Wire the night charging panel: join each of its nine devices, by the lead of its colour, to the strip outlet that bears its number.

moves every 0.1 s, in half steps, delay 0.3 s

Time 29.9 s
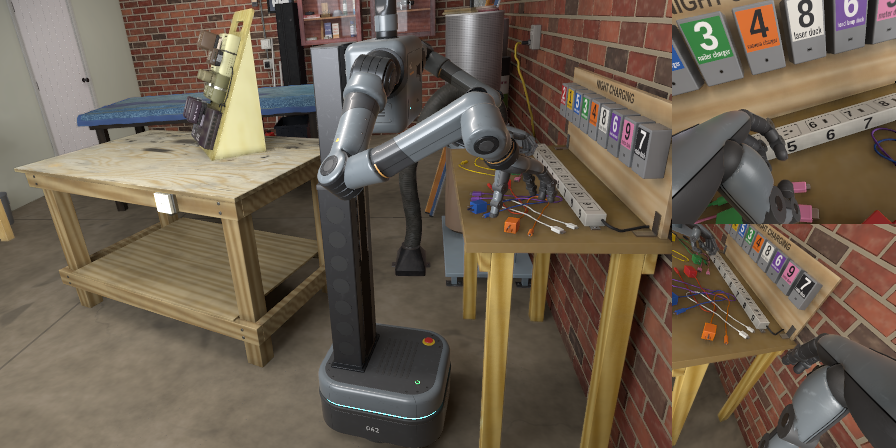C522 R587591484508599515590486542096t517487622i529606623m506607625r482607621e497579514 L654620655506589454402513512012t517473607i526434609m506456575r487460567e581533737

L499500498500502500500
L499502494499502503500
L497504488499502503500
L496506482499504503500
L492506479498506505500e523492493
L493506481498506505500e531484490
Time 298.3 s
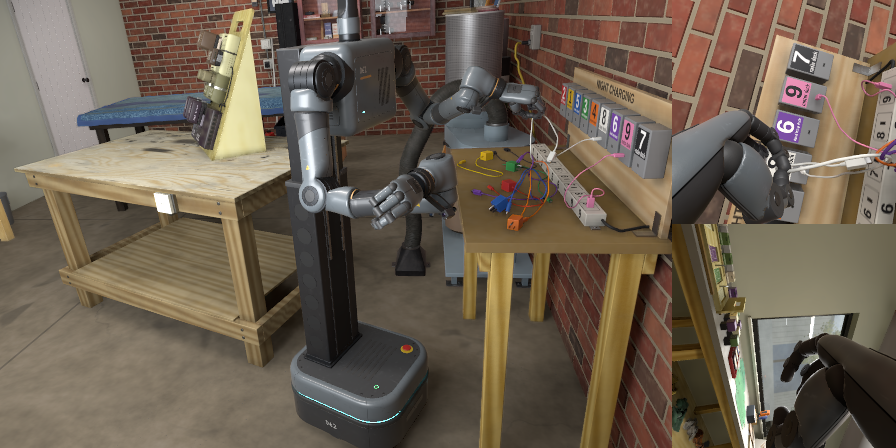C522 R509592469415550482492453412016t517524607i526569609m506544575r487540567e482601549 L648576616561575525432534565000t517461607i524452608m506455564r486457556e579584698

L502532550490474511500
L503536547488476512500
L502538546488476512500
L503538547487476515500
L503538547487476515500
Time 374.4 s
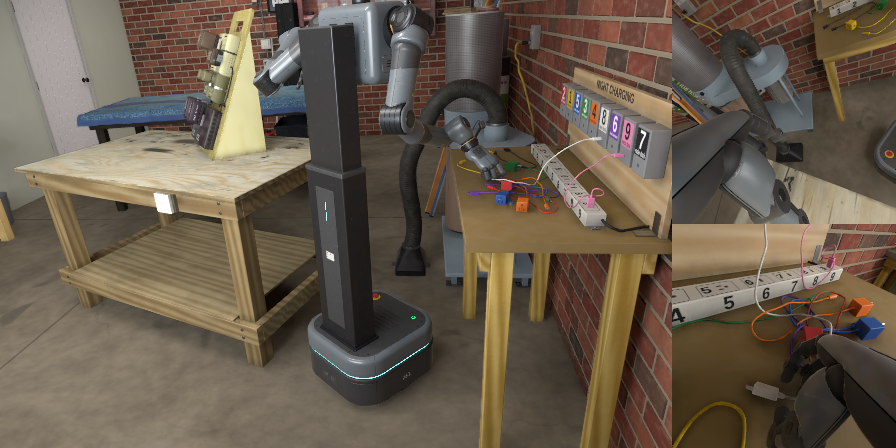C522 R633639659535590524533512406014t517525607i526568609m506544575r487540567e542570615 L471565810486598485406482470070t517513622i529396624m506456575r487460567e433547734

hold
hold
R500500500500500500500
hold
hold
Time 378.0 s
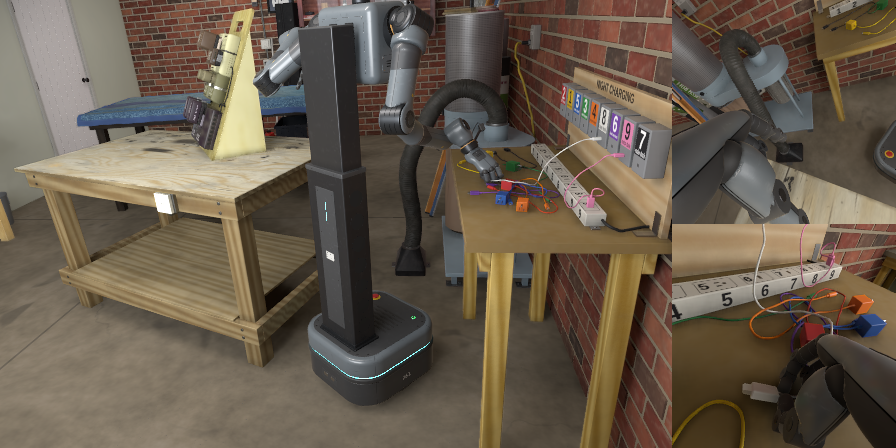C522 R633639659535591524533512406000t518537607i524552608m506544570r487540562e542570616 L471565810486598485406482470070t517513622i529396624m506456575r487460567e433547734

R504436494490496503500r500500499e505496491
R506438488487492504500t501504499e506498488
R506444475479488508500t501504498i500496498m500500499e514496482
R507452459471484509500t501505498r500500499e520492473
R511462444463480511500i500495498m500501498r500501498e526484463
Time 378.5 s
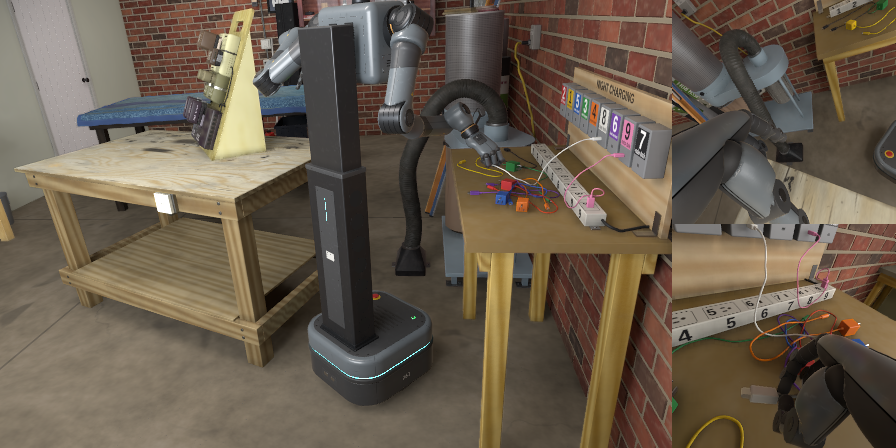C522 R633625659533592520535508407000t517538607i524552608m506544568r487541560e542568613 L471565810486598485406482470070t517513622i529396624m506456575r487460567e433547734

R513472430455476513500m500501498e531478454
R515478421450472515500m500500497r500501498
R515482417448470516500t501504498i500497498m500500499
R514482413446470517500m500500501r500500501
R512482414446470517500m500500503r500499503e529450441
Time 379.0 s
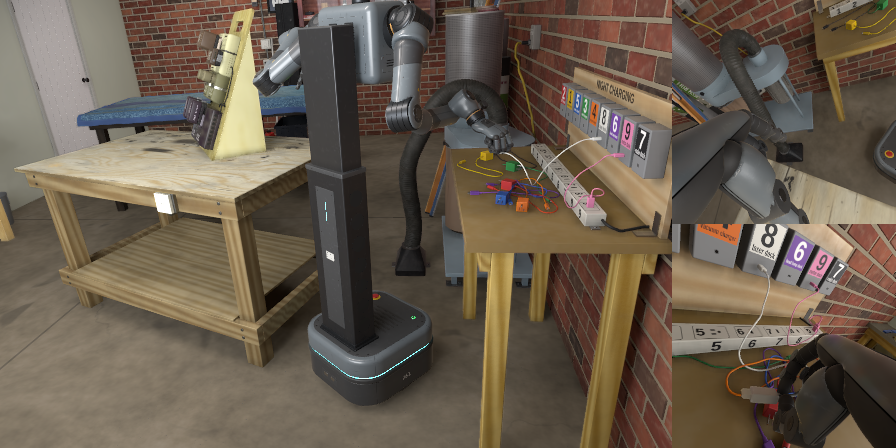C522 R634613645523597496551485415000t517538607i524552609m506545566r487542558e547565605 L471565810486598485406482470070t517513622i529396624m506456575r487460567e433547734

R510484415448472516500i500496498m500499504e529444441
R512484414448472516500r500499503
R512486414446470517500m500500502
R510486415448470516500
R511486417450470515500m500500501r500500501e525428459
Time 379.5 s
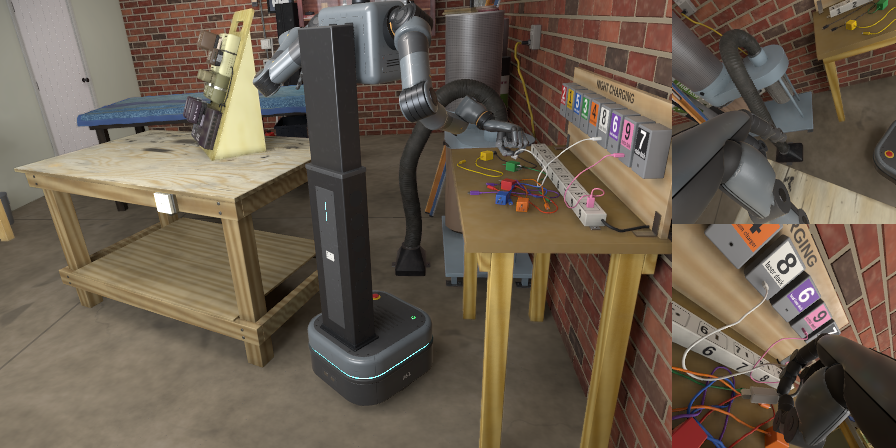C522 R638607621514588454575460447000t517538607i524552609m506544567r487542560e555553589 L471565810486598485406482470070t517513622i529396624m506456575r487460567e433547734

R514488418450472515500e527430465
R522490427456476515500e530442474
R532494438463480511500e530456483
R544498452471484509500m500500499r500500499
R553500463478486509500
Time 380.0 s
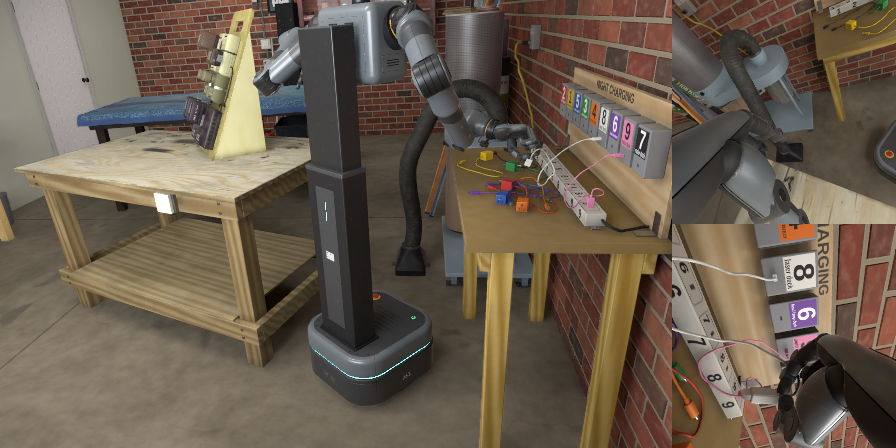C522 R642602597520559422590458492000t517538607i524552609m506544570r487541562e562534578 L471565810486598485406482470070t517513622i529396624m506456575r487460567e433547734

R558502474483490506500r500500498
R558504478488492503500m500500499
R552504484490494503500
R543502488492496502500
R528502493496498502500
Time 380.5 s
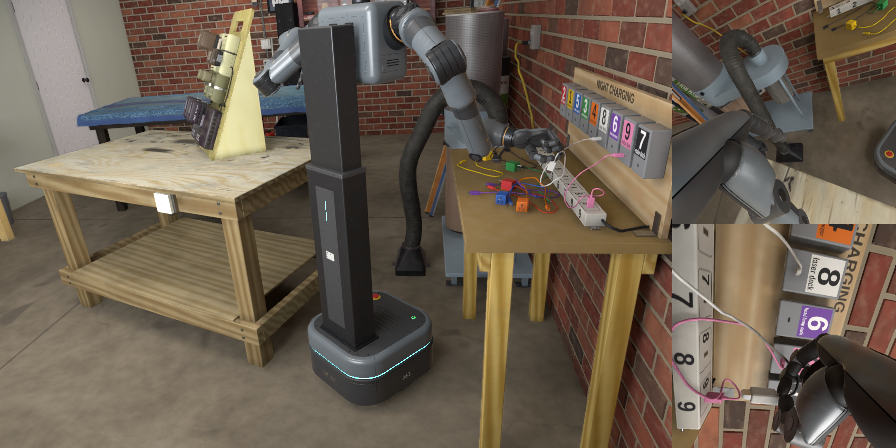C522 R654601584528539412593467515000t517538607i524552609m506544569r487541561e571528576 L471565810486598485406482470070t517513622i529396624m506456575r487460567e433547734

R516502497498498501500
R508500498e512496501
hold
hold
hold
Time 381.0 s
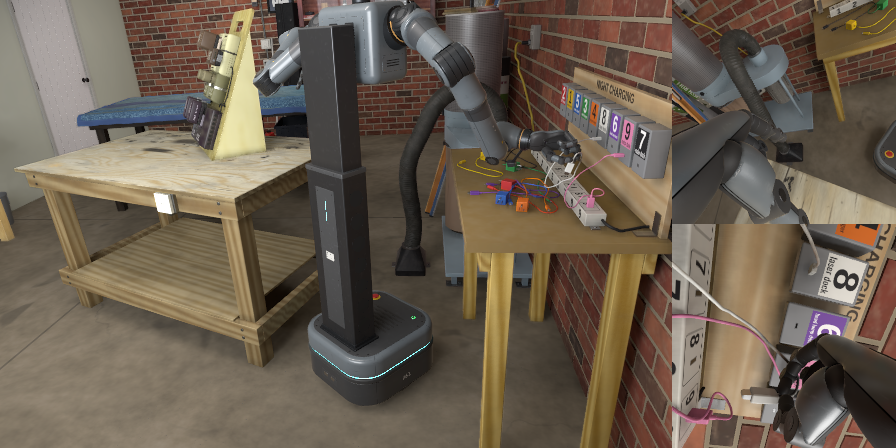C522 R665602581531534411593470521000t517538607i524552609m506544568r487541560e576530578 L471565810486598485406482470070t517513622i529396624m506456575r487460567e433547734

R505504497502498499500
R511510495505494497500
R520516490510490493500
R528522489515488490500
R531528487517486489500
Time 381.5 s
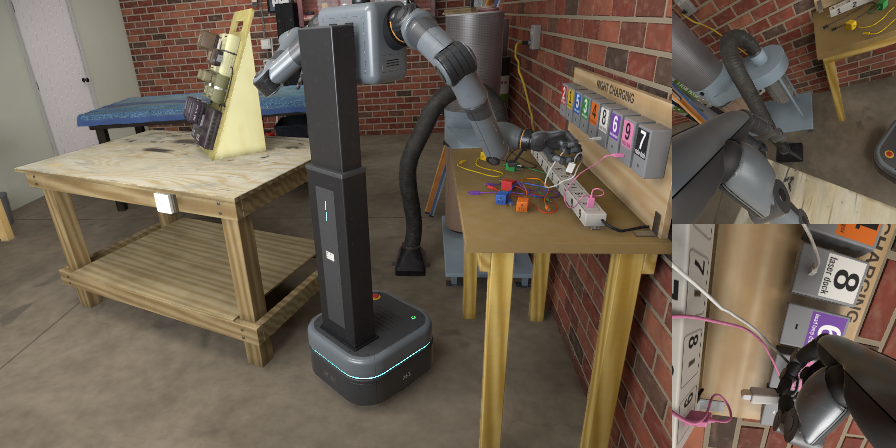C522 R666602581532535412593469522000t517538607i524552609m506544568r487541560e577529578 L471565810486598485406482470070t517513622i529396624m506456575r487460567e433547734

R531528487515486490500
R523528489512488492500m500500499
R515526495509492496500
R505522497
R502512499
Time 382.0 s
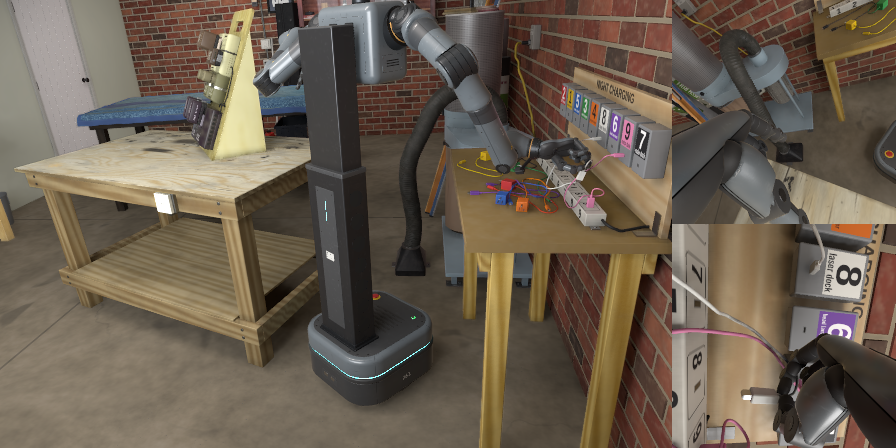C522 R674609578545542421586458527000t517538607i524552609m506544568r487541560e579532579 L471565810486598485406482470070t517513622i529396624m506456575r487460567e433547734

R498506501
hold
hold
hold
R502504499
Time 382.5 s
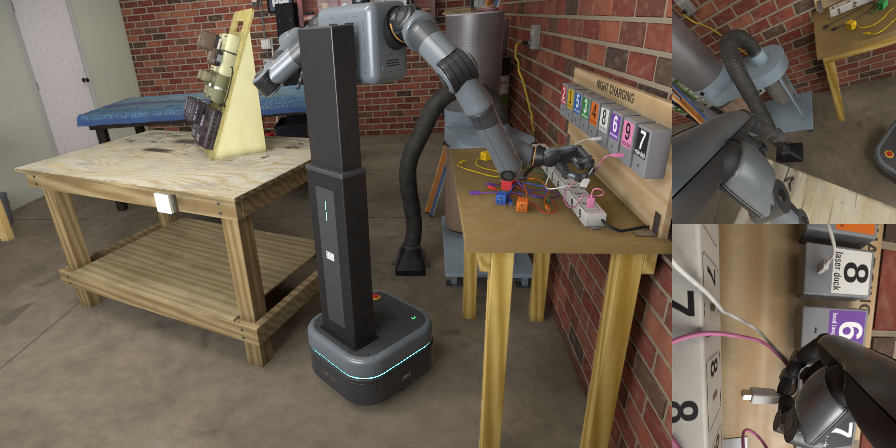C522 R675613577548544424585456528000t517538607i524552609m506544567r487541560e579535580 L471565810486598485406482470070t517513622i529396624m506456575r487460567e433547734

R502508499
R502514499501500497500
R501516502
R500514500
R502510499
hold
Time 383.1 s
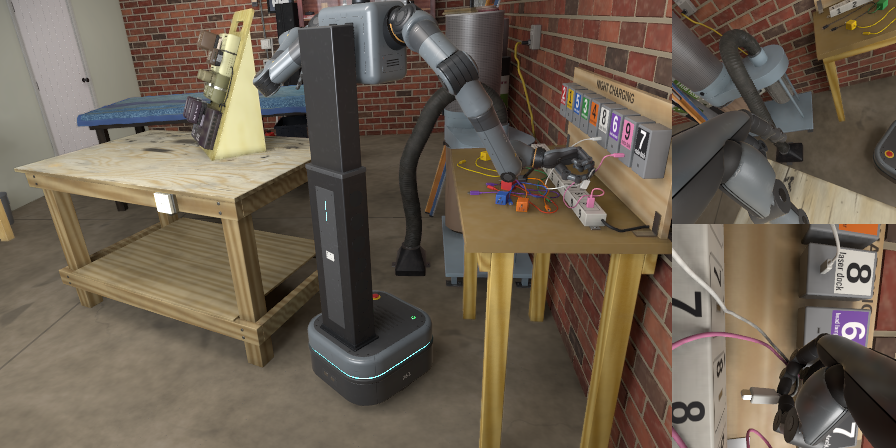C522 R675615577548543424585455528000t517538607i524552609m506544567r487541560e579536581 L471565810486598485406482470070t517513622i529396624m506456575r487460567e433547734

hold
hold
R500504500
R500510500501498497500
R500512500
R500510500500500500500
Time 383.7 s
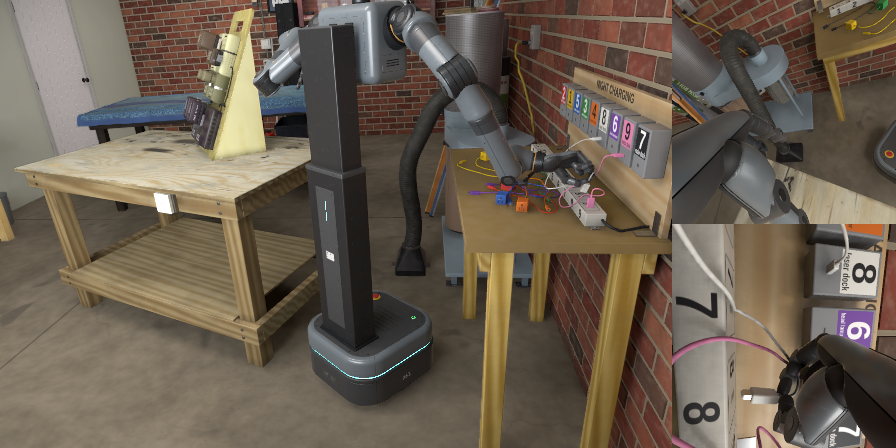C522 R676617577548543424585455528000t517538607i524552609m506544567r487541560e579538582 L471565810486598485406482470070t517513622i529396624m506456575r487460567e433547734

R499506503
R496502506
R495502509
R495502509
R495502509m500500501
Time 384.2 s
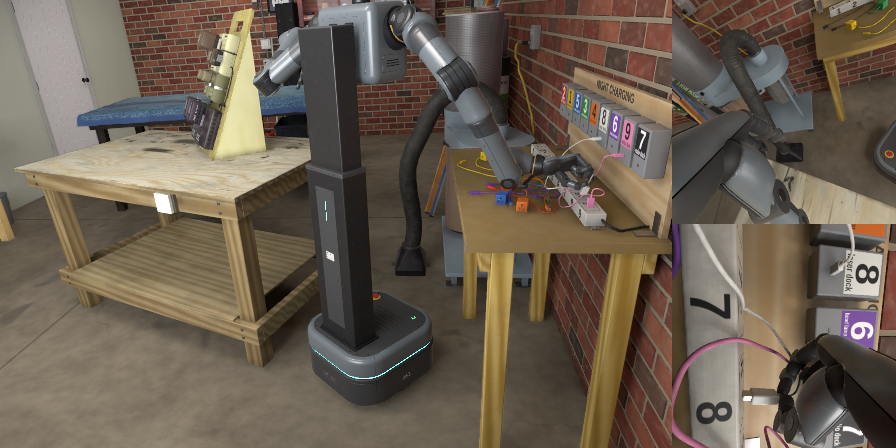C522 R676619578549543424584454528000t516538607i524552609m506544567r487541560e579540584 L471565810486598485406482470070t517513622i529396624m506456575r487460567e433547734

R494502510t502505498
R494502510
R497504508i499495497
Rt502506497i499494496
R498504501t503507497
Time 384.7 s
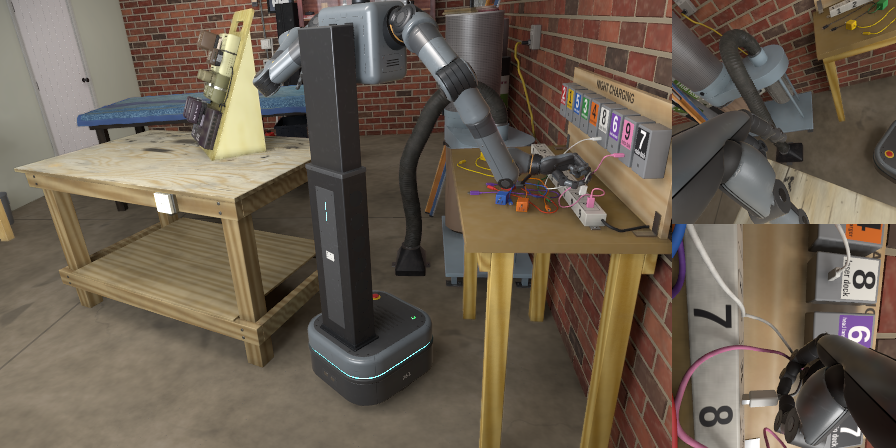C522 R674619580549543424584454528000t516538607i524552609m506544568r487541560e579541584 L471565810486598485406482470070t517513622i529396624m506456575r487460567e433547734

Ri500493496m500500499
hold
Rt503508496i499492495r500501499
R500506500t503509495i499491494
R502508499t503510495
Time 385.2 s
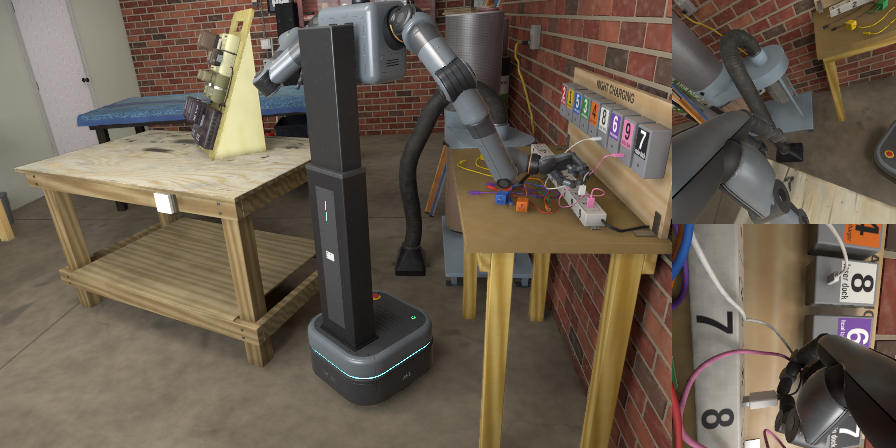C522 R674619581549543424584454528000t515538607i524552609m506544568r487541560e579541584 L471565810486598485406482470070t517513622i529396624m506456575r487460567e433547734

R501510497i499490494
R499512498t504511494i499489493m500501499
R499512498
hold
Rt504512494i499487492m500500499r500500499
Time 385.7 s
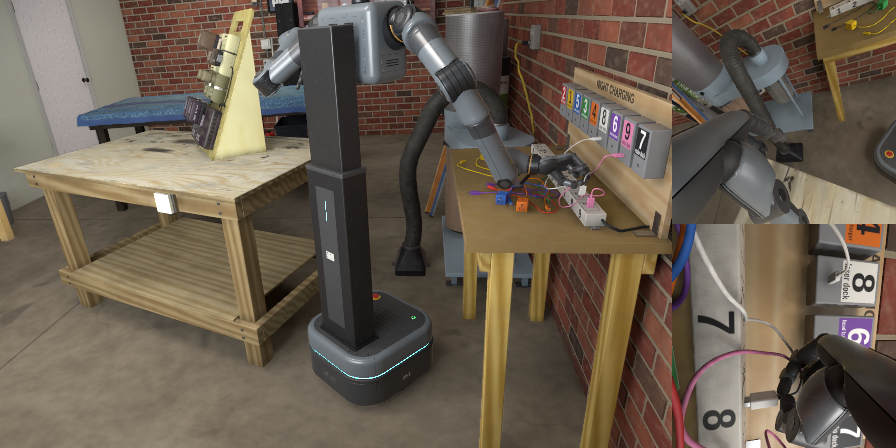C522 R674620581549543424584454528000t515539607i524552609m506544567r487542559e579541584 L471565810486598485406482470070t517513622i529396624m506456575r487460567e433547734

hold
Rt504513493i499486491m500500498r500500498
Rt505514492i499485490
hold
R496512497t505515491i499484489
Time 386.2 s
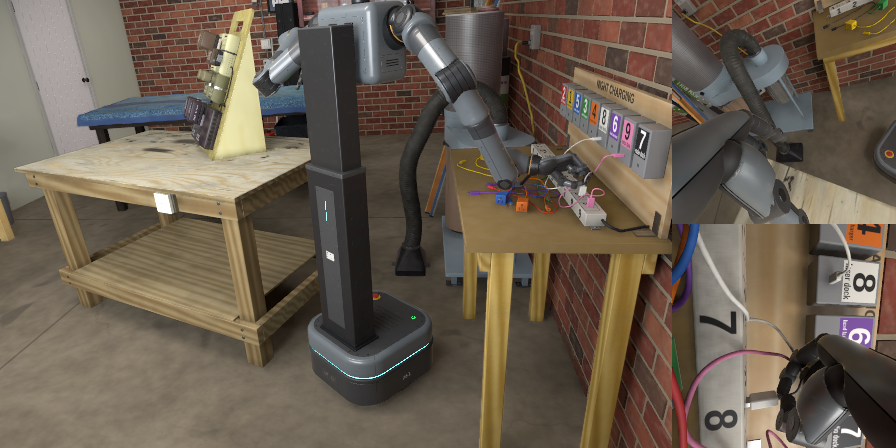C522 R674620581549543424584454528000t515540607i524552609m506545565r487542558e579542584 L471565810487598485406482470070t517513622i529396624m506456575r487460567e433547734

R496514497
R496518497t505516490i499483488
R496520495
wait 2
R498512496
R499508498t505514492i499484489m500500499r500501499
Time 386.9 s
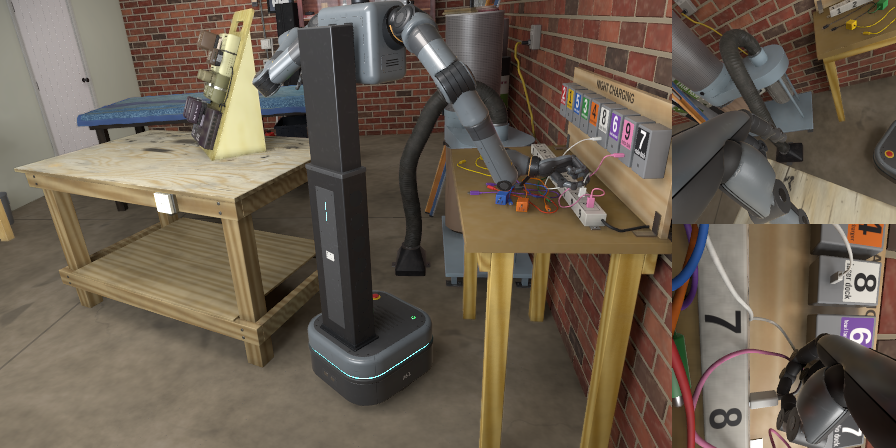C522 R674621581549543424584453528000t514540607i524552609m506545564r487542557e579543585 L471565810487598485406483470070t517513622i529396624m506456575r487460567e433547734

R499504498500500500500t505513493i499486491
R499500498t505512493
R499498498t505511494i499487492
R500496500
Rt504508496i499491494
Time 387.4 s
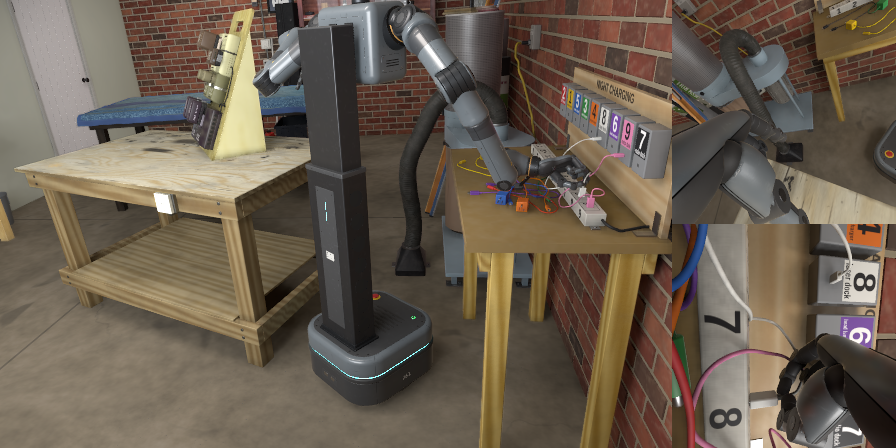C522 R674621581549543424584453528000t515540607i524552609m506545564r486543556e579542585 L471565810486598485406482470070t517513622i529396624m506456575r487460567e433547734

Rt503505498i499494496
Rt503506497i499493495
Rt504507496i500492494
Rt504508496
Rt503502498i500498497m500500502r500499502
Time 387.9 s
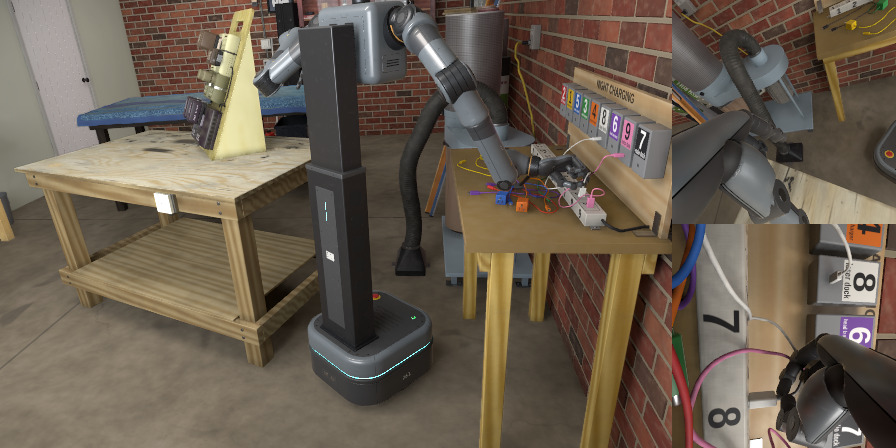C522 R674621581549543424584453528000t515540608i524551610m506545563r486543556e579542584 L471565810486598485406482470070t517513622i529396624m506456575r487460567e433547734

Rt503492500i501509499m500500506r500497506
Rt503485500i502517499m500498509r500499506
Rt502484501i502518500m500499508r500498507
Rt500489501m500500506r500500506
Rt500496500i501506501r500499504
Ri500503501r500500502
hold
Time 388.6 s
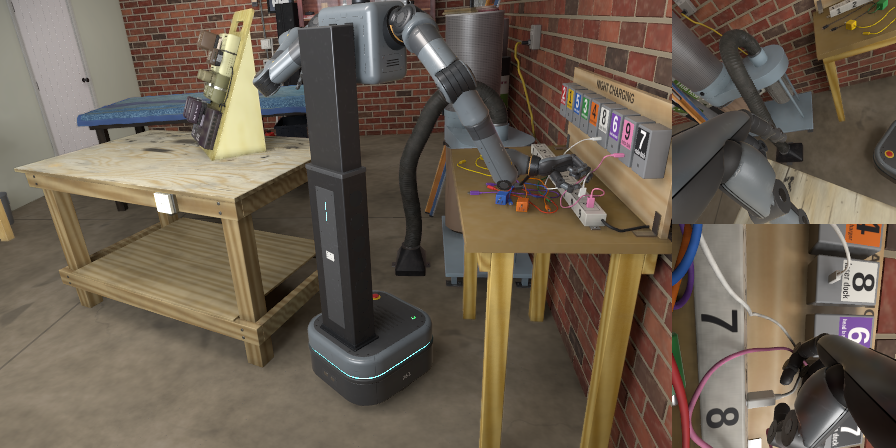C522 R674620581549543424584453528013t518525608i526567608m506543573r487540564e579542584 L471565810486598485406482470070t517513622i529396624m506456575r487460567e433547734

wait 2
R497496504
R495492509i500499500
R490486516
R486480522
R485476525e497484490
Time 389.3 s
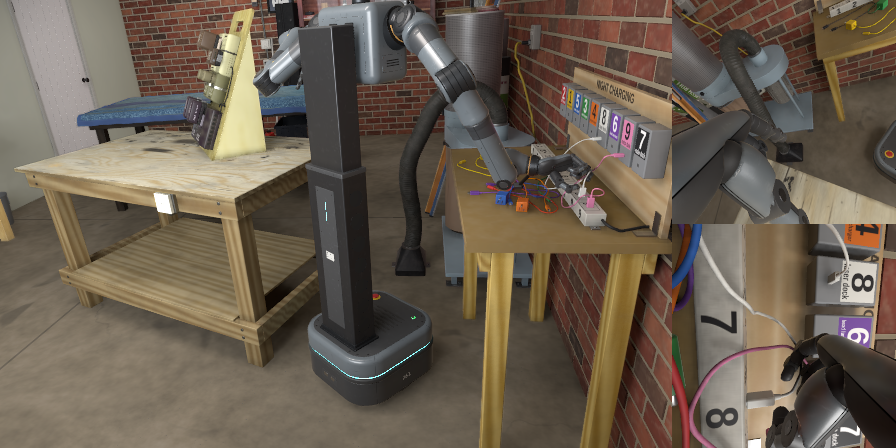C522 R674620581549543424584453528017t518524608i526571609m506544575r487540567e578542584 L471565810486598485406482470070t517513622i529396624m506456575r487460567e433547734

R484478523499500498500
R488484517
R494490510
R497496504i500499500
hold
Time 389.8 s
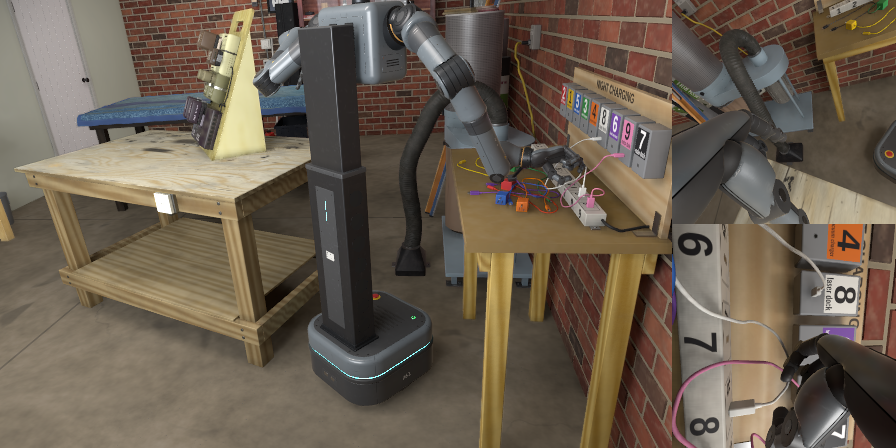C522 R670614587550542424583453528017t518523608i526570609m506544575r487540567e577538582 L471565810486598485406482470070t517513622i529396624m506456575r487460567e433547734

hold
R501502497
R504506494
R508512489
R512516483
R513520480
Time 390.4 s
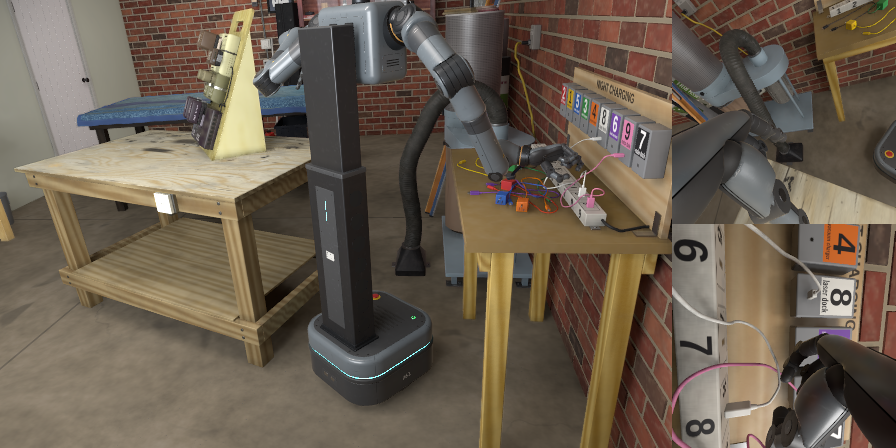C522 R669614587550542424583453529016t518524608i526569609m506544575r487540567e577538581 L471565810486598485406482470070t517513622i529396624m506456575r487460567e433547734

R515520480
R513520480
R511518481
R508512485
R505508491
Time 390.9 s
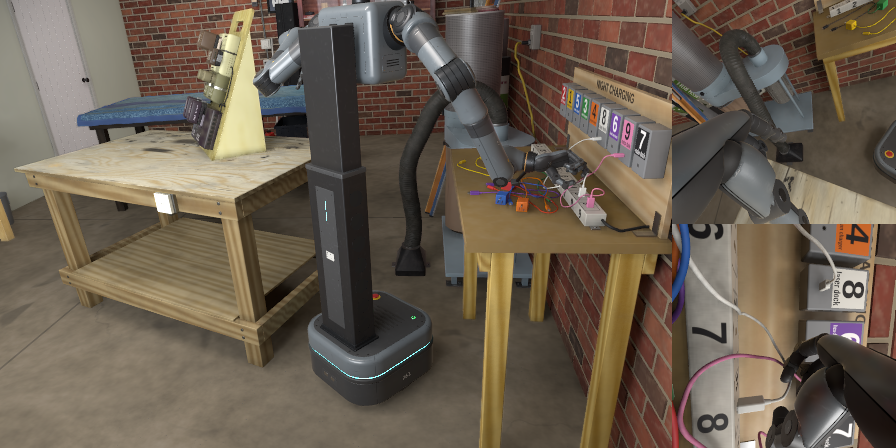C522 R673619582550542424583453529016t518524608i526569609m506544575r487540567e578541584 L471565810486598485406482470070t517513622i529396624m506456575r487460567e433547734

R503504496
hold
hold
Rt500503500i500497500
Rt500505500i500495500
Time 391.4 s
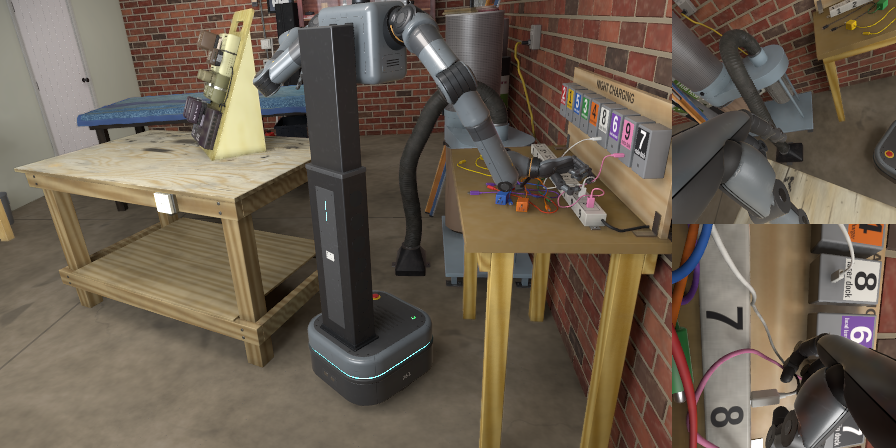C522 R675621580550542424583453529016t518524608i526569609m506544575r487540567e579543585 L471565810486598485406482470070t517513622i529396624m506456575r487460567e433547734

hold
Ri500495500
Rt500497500i500495500
Ri500495500
Ri500495500
Ri500495500
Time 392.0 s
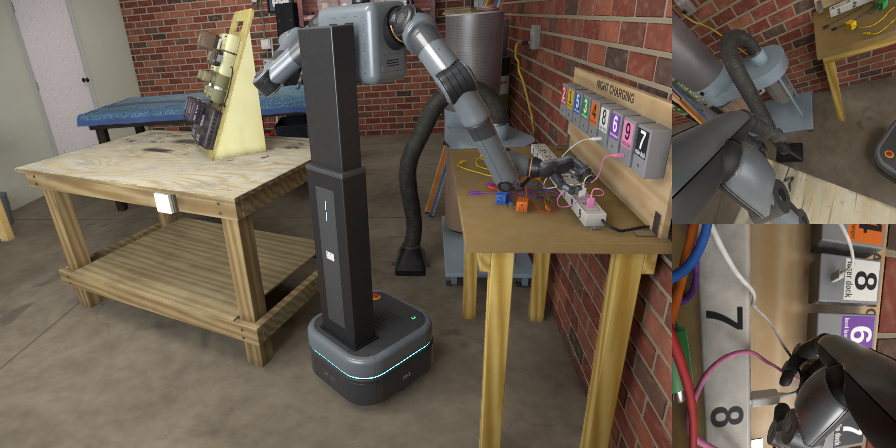C522 R674621580550542424583453529009t518527608i525562609m506544575r487540567e579543585 L471565810486598485406482470070t517513622i529396624m506456575r487460567e433547734

Ri500495500
Ri500495500
Ri500495500
Ri500495500
Ri500494499
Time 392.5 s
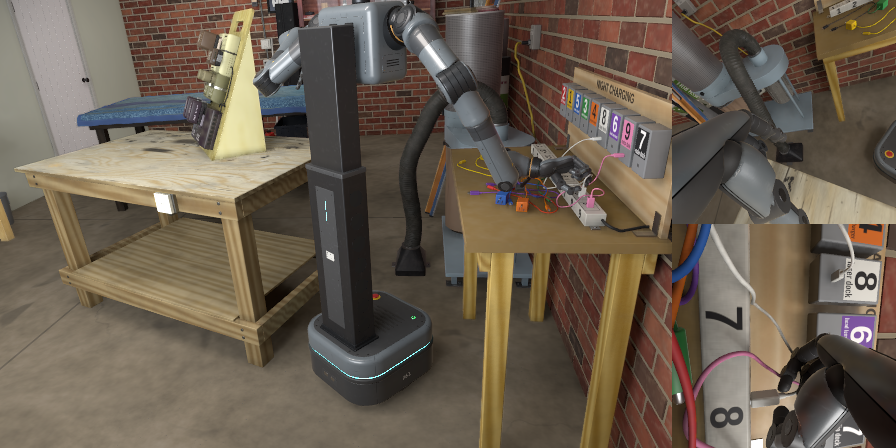C522 R675621580550542424583453529009t518524608i525555609m506544575r487540567e579543585 L471565810486598485406482470070t517513622i529396624m506456575r487460567e433547734

Ri500494498
Rt500503499i500496497
Rt500508498i499494495m500500497r500500498
Rt501512496i499491493r500500497
Rt501511496i499490493m500500497
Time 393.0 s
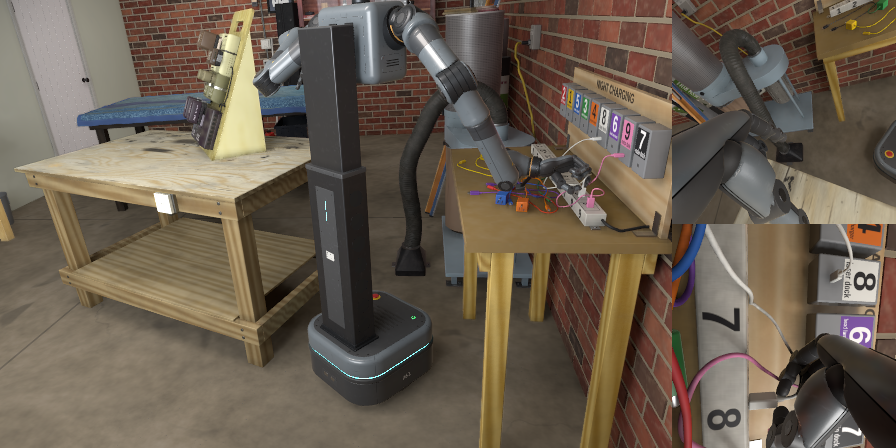C522 R675621580550542424583453529007t517524608i524550610m506544575r487540567e579542585 L471565810486598485406482470070t517513622i529396624m506456575r487460567e433547734

Rt502509497i499490493m500500497r500500497
Rt502508498i499490494m500500497r500500497
Rm500500497
Rt502508498m500500497r500500497
Rt502509497i499490493m500500497
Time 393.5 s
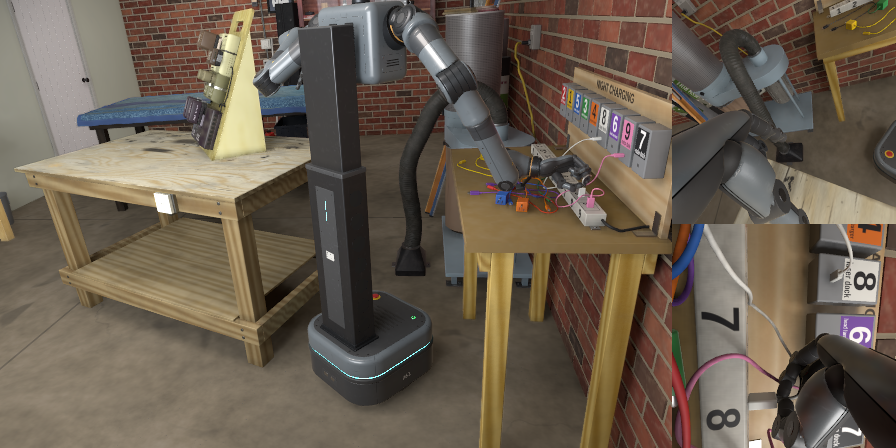C522 R675621580550542424583453529000t517533605i524548607m506544571r487540563e579542585 L471565810486598485406482470070t517513622i529396624m506456575r487460567e433547734

Rm500500497r500500497
Rm500500497
Rm500500497r500501498
hold
Rm500501498r500501499
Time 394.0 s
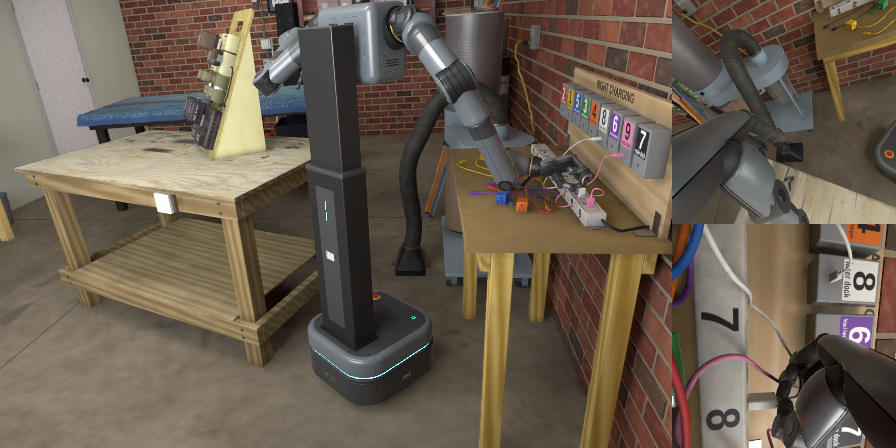C522 R675621580550542424583453529000t517533606i524548608m506544566r487540559e579542585 L471565810486598485406482470070t517513622i529396624m506456575r487460567e433547734

hold
Rt502511496i499488491r500502499
R499508498t503516493i499484487
R499512498
R499516498
R496520497
R498522496t503516493
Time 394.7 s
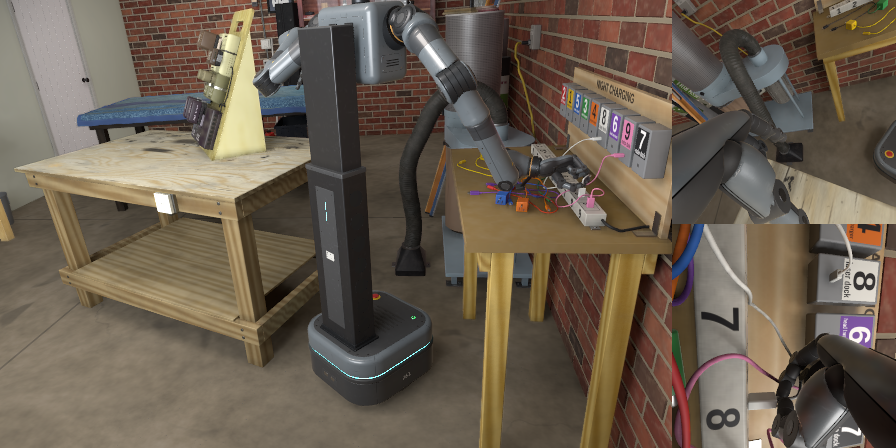C522 R675621580550542424583452529000t517534606i524548608m506546563r486543557e579542585 L471565810486598485406482470070t517513622i529396624m506456575r487460567e433547734

R498526496
hold
hold
hold
R500522496t503513494i499484489
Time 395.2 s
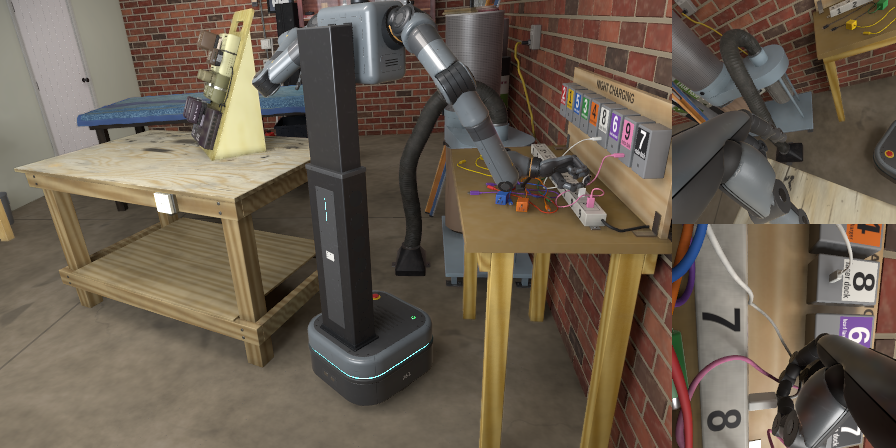C522 R675621580550541424583452529000t517535606i524548608m506545563r486543556e580543586 L470566810487598485406483470070t517513622i529396624m506456575r487460567e433547734

R498520496t502512495i499486490
R498514496t502511495
R499510498t502510496i499487491
R499504498500500500500t502509496
R499498498499500498500i499488492
R500496500
